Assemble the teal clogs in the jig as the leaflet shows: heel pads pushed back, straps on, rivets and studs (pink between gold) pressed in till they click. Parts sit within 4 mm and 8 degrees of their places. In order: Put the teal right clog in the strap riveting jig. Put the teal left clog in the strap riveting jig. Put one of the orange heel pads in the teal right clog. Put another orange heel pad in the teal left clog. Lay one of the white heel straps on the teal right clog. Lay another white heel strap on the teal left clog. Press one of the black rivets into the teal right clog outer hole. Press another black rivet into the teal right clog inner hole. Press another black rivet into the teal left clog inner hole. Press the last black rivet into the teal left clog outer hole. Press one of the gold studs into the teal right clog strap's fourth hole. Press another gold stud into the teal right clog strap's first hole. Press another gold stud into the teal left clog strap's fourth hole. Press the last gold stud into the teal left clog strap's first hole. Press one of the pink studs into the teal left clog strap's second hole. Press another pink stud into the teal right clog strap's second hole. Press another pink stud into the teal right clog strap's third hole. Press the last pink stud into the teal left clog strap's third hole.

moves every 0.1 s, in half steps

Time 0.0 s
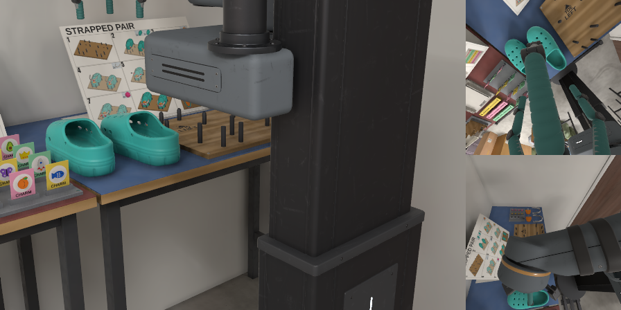C519 R432532585500600501575499566128e467439541

R500500500500500500460
R503510497500500500460
R508524490500500500460
R516546483500498500500
R523568477500496500500
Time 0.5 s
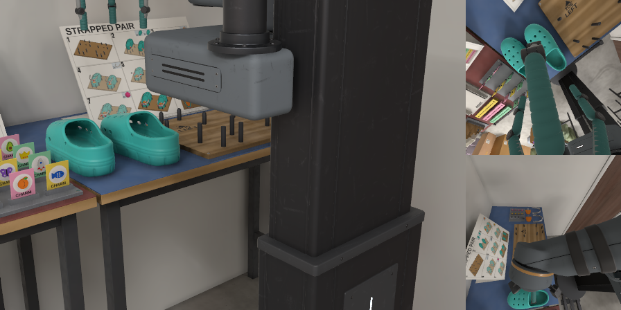C519 R434540582500600501574499567126e467439541

R528584470500496500500
R531592467500494500460
R534596464499494502460
R534598464499494502460
R532592470500496500460
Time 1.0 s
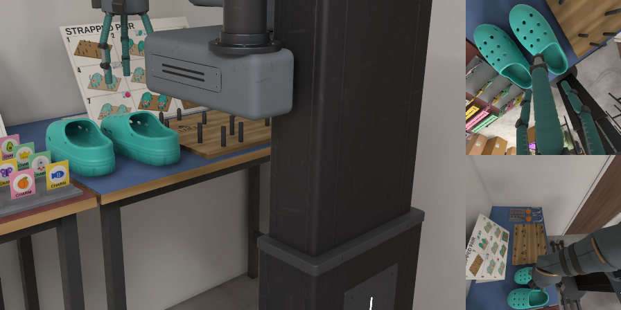C519 R443566573500600500571500571085e464443546

R525584476500498500460
R515568485500498500460
R508552492500500500463
R503534499
R500520500
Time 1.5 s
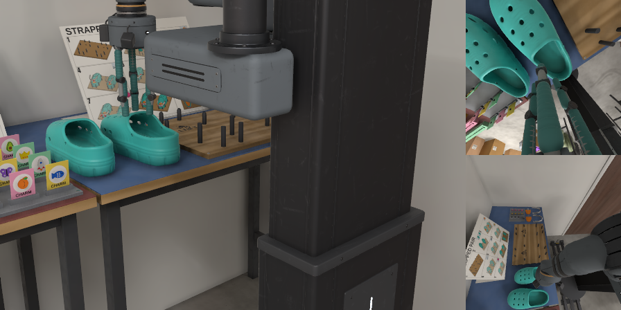C519 R446581570500600500571500571040e458451554

R500508500
R500502500
hold
hold
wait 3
R500516504500498500500
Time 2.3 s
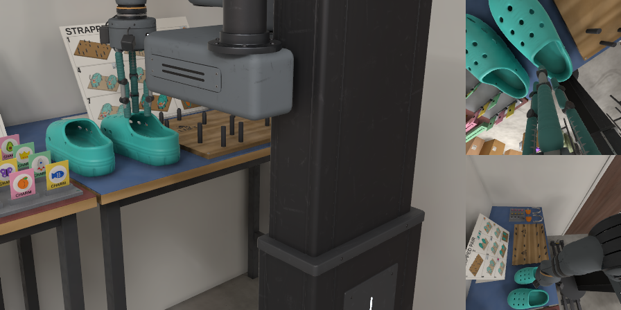C519 R446582570500600500570500571034e458452554

R500536506502496501500
R500550506
R501554503500498500500
R500550500
R500540500
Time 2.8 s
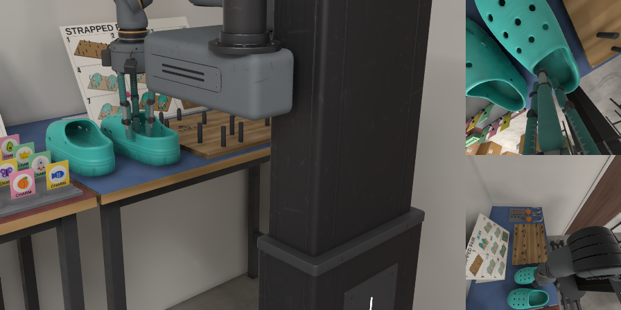C519 R446595571500600500569500573034e454463560

R500528500
R500516500
R500506500
hold
hold
R500500500500500500466
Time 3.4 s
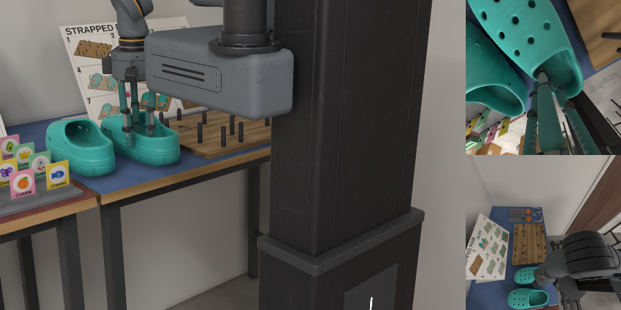C519 R446598571500600500569500573034e452466562

hold
hold
hold
hold
hold
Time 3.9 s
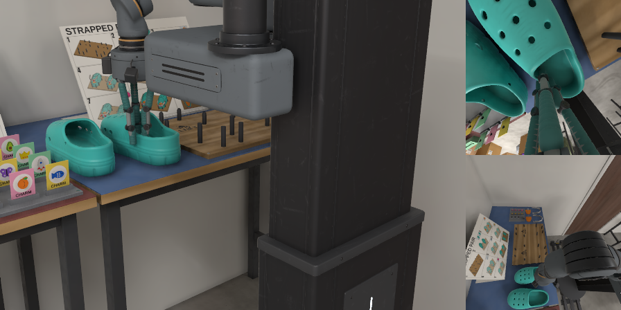C519 R446598571500600500569500573016e452466562

hold
hold
R500488500
R500470500
R502444501
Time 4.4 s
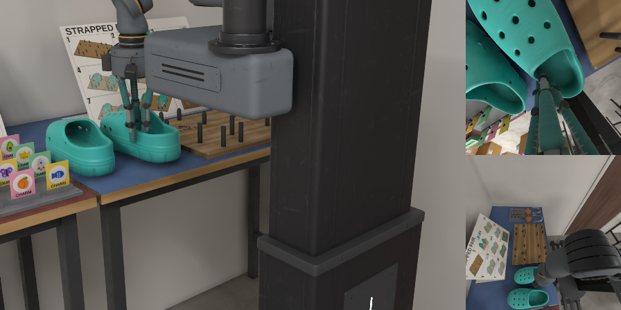C519 R446595571500600500569500573015e453464561

R503414503
R521408517
R548426541
R571458564
R583484578
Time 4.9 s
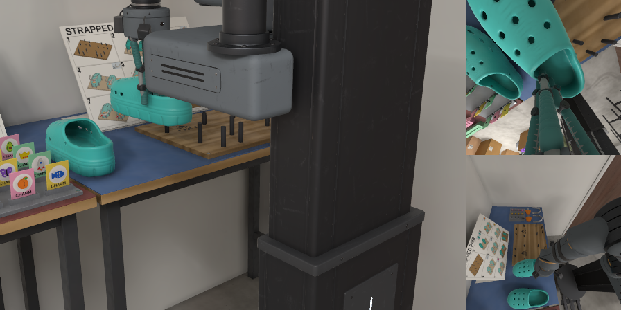C519 R455576579500600500569500573015e468449557

R588496580
R589500578
R588500580
R586500579
R586500579
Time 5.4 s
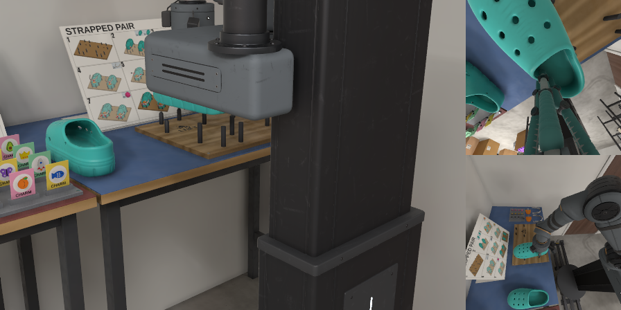C519 R479576601500600499569501573015e487453570

R588498580502500501500
R588498580
R590498581
R588500580
R587500582504498500500
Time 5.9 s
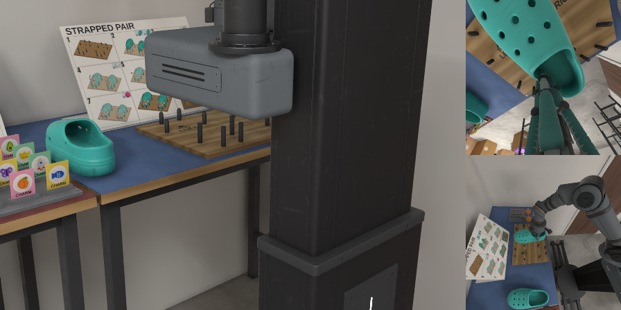C519 R503576622500600498569501573015e505462580

R584500578
R581498575
R567502563
R548508546
R525514528
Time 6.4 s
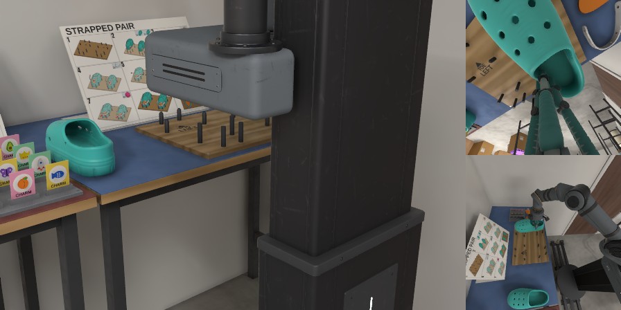C519 R522577639500600499568501573015e519477587

R509514515
R502510505
hold
hold
hold
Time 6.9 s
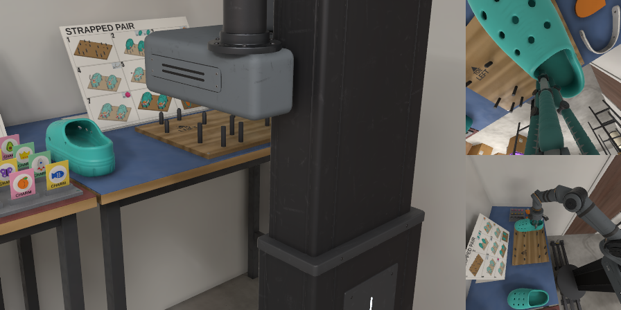C519 R524579641500600500568500573015e519480588

hold
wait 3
R497516497502502501500
R494532493502506501500
R495544496
R498548499
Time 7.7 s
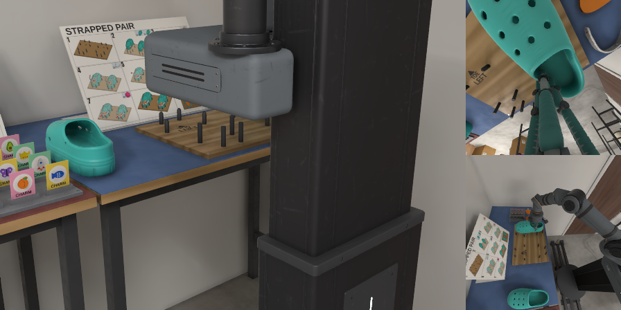C519 R523586640500600500570500571015e519482588

R500548500
R500542500
R500530500
R499518502
hold
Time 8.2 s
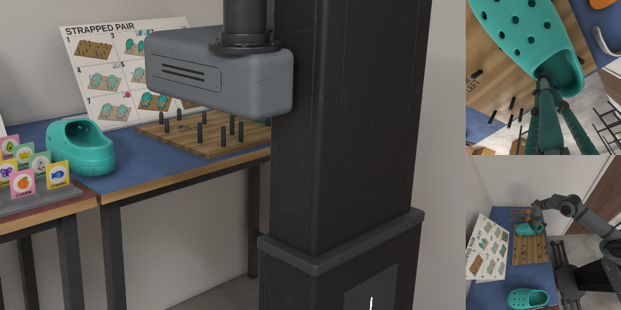C519 R523595640500600500570500571015e519489590

R500502500500500500500
hold
hold
R500502500500500500519
hold
hold
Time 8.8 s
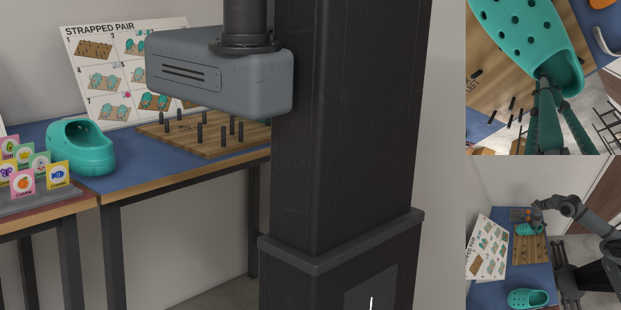C519 R523595640500600500570500571022e519490590

hold
hold
hold
R500496500
R500480500
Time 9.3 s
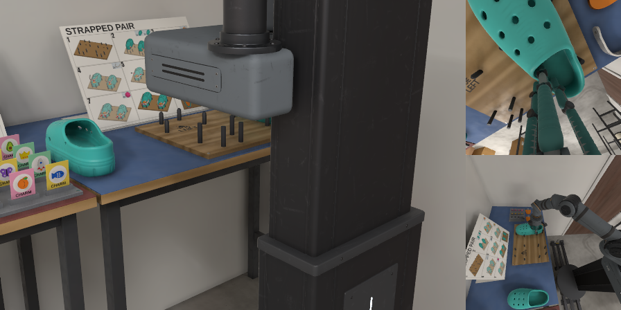C519 R523594640500600500570500571034e519490590

R500458500
R498428499
R490410492
R460422470
R429452447
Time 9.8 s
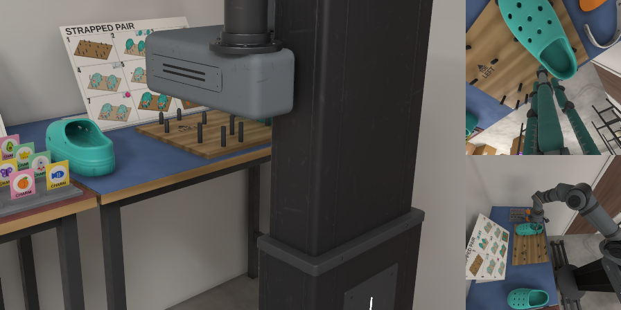C519 R517576636500600501570499571034e516474586

R411480433498502499500
R404494428
R404500428498502499500
R407500427
R407498427497502501500
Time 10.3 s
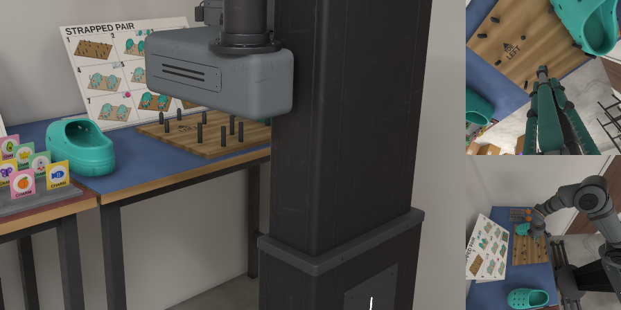C519 R492575616500600501571499570034e499459577

R404498428497504501500
R406500429498504499500
R404500428
R404500428497502501500
R406500429497504501500
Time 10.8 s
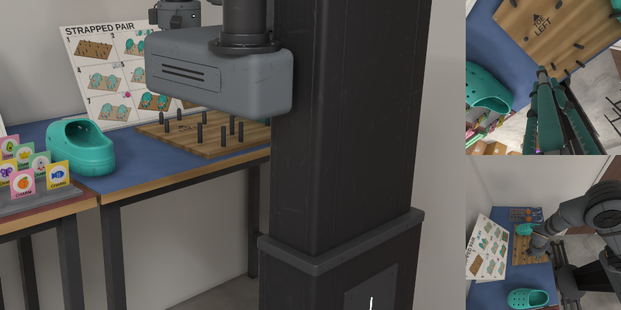C519 R466574597500600501573500568034e480453567

R406500429
R406500429500502500500
R406500429500504500500
R406500429
R406500429
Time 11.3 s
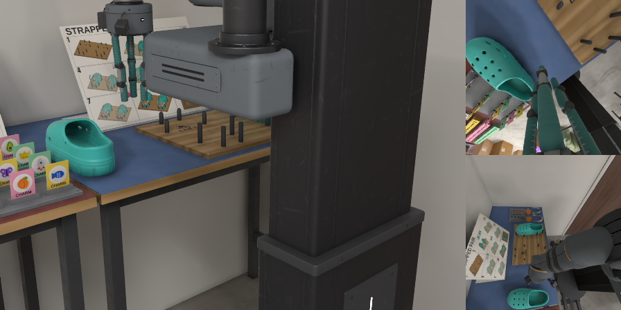C519 R440575578500600501575499566034e461450554

R404500428497502501500
R406500429
R406500429500502500500
R411504433
R419510438
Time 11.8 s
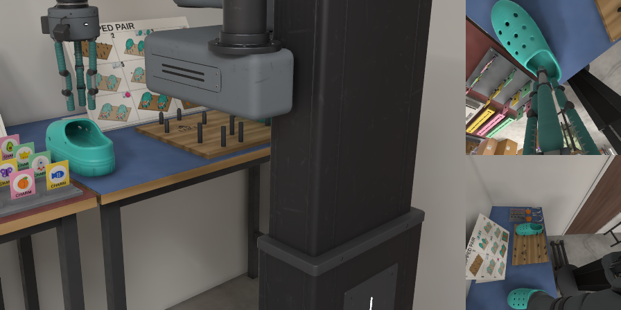C519 R416575559501600500576499564034e443452540

R447524461499500502500
R475536483
R494532498
R499520502
hold
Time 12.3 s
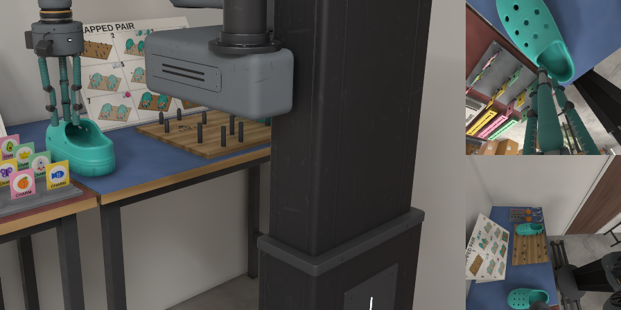C519 R410582555500600500577500564034e435458537

R500502500
hold
hold
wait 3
R507514503
R514530504500498500500
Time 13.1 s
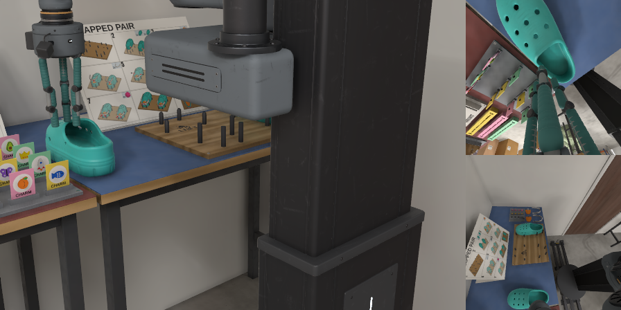C519 R411583555500600500576500564034e435458538

R510546502
R504554502
R500550500
R500538500
R500524500
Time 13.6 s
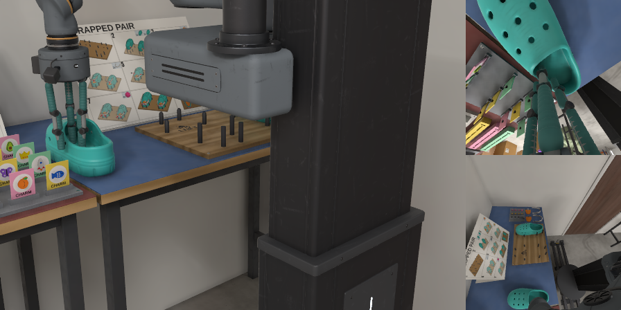C519 R412596555500600500576500565034e431468542

R500514500
hold
R500502500
hold
hold
R500500500501500498466
